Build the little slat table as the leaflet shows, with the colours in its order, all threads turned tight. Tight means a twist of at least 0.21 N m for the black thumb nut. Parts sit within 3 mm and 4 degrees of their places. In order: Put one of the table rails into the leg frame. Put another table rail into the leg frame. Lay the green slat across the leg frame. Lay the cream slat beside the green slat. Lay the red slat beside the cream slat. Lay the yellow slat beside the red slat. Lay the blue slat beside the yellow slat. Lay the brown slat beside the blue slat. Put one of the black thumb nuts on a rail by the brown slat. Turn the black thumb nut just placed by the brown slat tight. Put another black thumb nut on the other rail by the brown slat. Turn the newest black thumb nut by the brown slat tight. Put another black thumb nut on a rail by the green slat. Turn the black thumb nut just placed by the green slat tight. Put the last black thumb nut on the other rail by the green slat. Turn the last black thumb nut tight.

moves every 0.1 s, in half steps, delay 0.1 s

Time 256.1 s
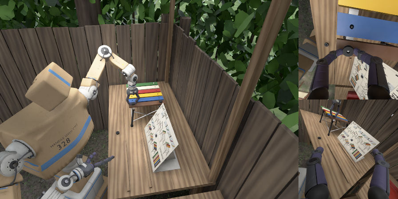C535 R434709411555522581581461455126t500426646i500574647e360715318 L467722548500600500599500514024t500520645i500480646e422619553

L497496496500610500500
L496496497500614500500
L497496496500610500500
L497496496498612500500
L496496497498612500500
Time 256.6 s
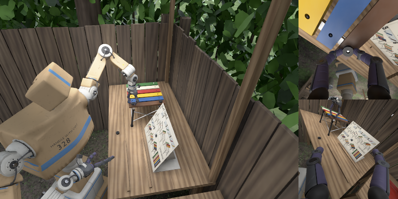C535 R434709411555522581581461455126t500426646i500574647e360715318 L467722548499600500566500425024t500520645i500480646e423616550

L496496497500610498500
L496496497500612498500
L496496497500612500500
L496496497500612500500
L496496497500606500500e511486481
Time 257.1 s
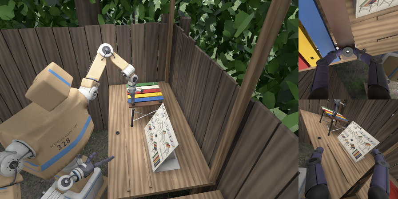C535 R434709411555522581581461455126t500426646i500574647e360715318 L467722547500600500472500404024t500520645i500479646e425613546

L496496497498566500500
hold
L496496499500504500500
hold
Lt500491497i500515495
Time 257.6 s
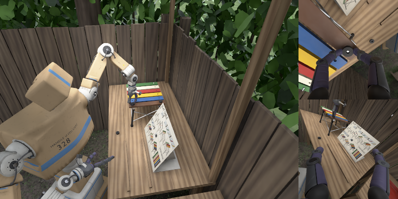C535 R434709411555522581581461455126t500426646i500574647e360715318 L467722547500600500446500416024t500520645i500479646e426612545

Lt500497499i500505499
L496496497500502500500t500501500i500499500
L498496498500500498500t500503500i500497500
L498496498500492498500t500504500i500497500
L498496498500452498500
L498496500500410500500i500498500
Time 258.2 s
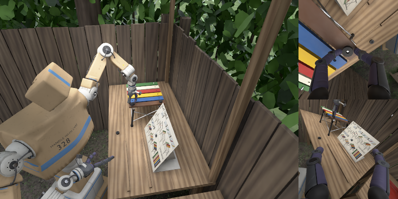C535 R434709411555522581581461455126t500426646i500574647e360716318 L467722547500600500456500410032t500524646i500475647e425612545

L498496500500384500500t500502500
L496498499500382500500
L496498499500382500500
L498496500500382500500
L498496498500380500500
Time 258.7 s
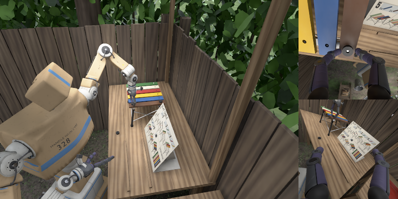C535 R434709411555522581581461455126t500426646i500574647e360716318 L467722547500600500557500418035t500526646i500474647e423616550

L496496499500382500500e497510510
L498496500500382500500
L498496500500382500500
L498498498500382500500
L496498497500380500500
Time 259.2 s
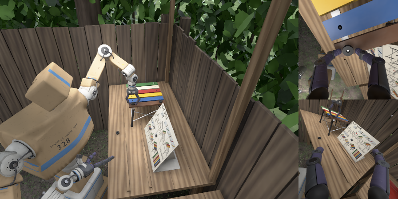C535 R434709411555522581581461455126t500426646i500574647e360716318 L467722547500600500600500509035t500526646i500474647e422619554

L496496499500382500500
L496496499500380500500
L498496498500382500500
L498498498500380500500
L498498500500382500500e499512508
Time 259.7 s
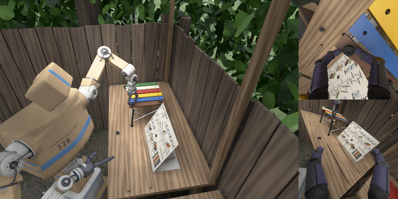C535 R434709411555522581581461455126t500426646i500574647e360716318 L467722547500600500540500591035t500526646i500474647e420624557

L496498499500380500500
L496496499500380500500
L496496497500380500500
L498496498500380500500
L498496500500380500500
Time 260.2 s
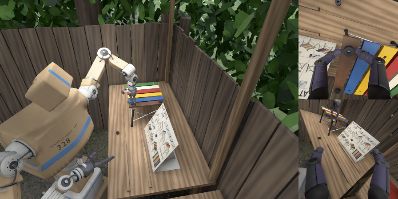C535 R434709411555522581581461455126t500426646i500574647e360716318 L467722547500600500439500579035t500526646i500474647e420627560

L498498500500380500500
L498498500500380498500
L498496498500380498500
L496496497498382500500e501510504
L496496497498380500500
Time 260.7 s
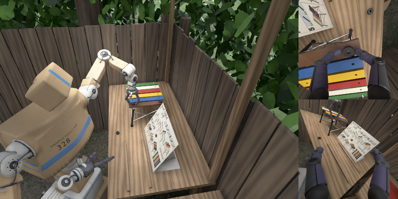C535 R434709411555522581581461455126t500426646i500574647e360716318 L467722547500600500401500485035t500526646i500474647e419631562

L496498499500388500500
L496498499500428500500
hold
hold
hold
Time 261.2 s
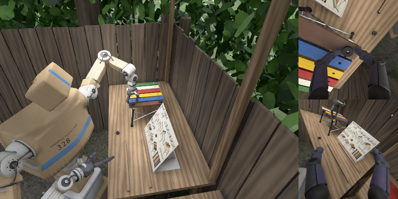C535 R434709411555522581581461455126t500426646i500574647e360716318 L467722547500600500422500437035t500526646i500474647e419633563

Lt500496501i500506500
hold
Lt500496500i500506500
Lt500494500i500500499
Lt500494500
Lt500498499i500507498
Lt500494497i500516496
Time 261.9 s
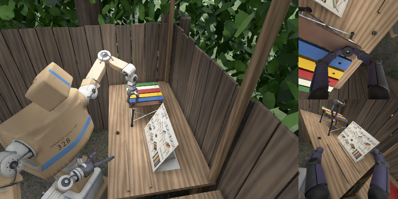C535 R434709411555522581581461455126t500426646i500574647e360716318 L467722547500600500422500437027t500520647i500476647e419633563

Lt500489495i500522493
L498496500500524500500t500487495i500522492
L496496497500566500500
L496496499500598500500
L496496499500610500500t500491497i500514496
